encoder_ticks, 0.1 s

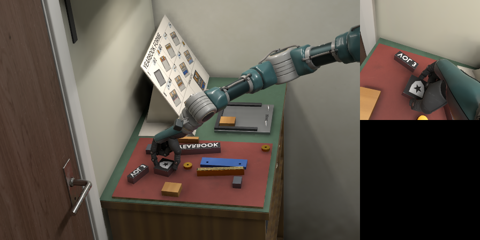R joints 58 31 -67 77 31 -63 78, 698 -119 31, 10 22 -97, 91 -41 0, 31, tips 15 15 124, 15 79 126, 6 43 74, -10 41 66, -21 39 60. Torso joints 737. Base. Camera 476 1349 1096, 9 -85 -52, -99 -6 -9
2713,2401,1281,2922,2404,1328,2935,31,15,15,124,15,79,126,6,43,74,-10,41,66,-21,39,60,737,0,0,2048

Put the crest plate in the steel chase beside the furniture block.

2713,2401,1280,2923,2404,1328,2935,14,16,22,123,16,68,125,6,43,74,-10,41,66,-21,39,60,737,0,0,2048
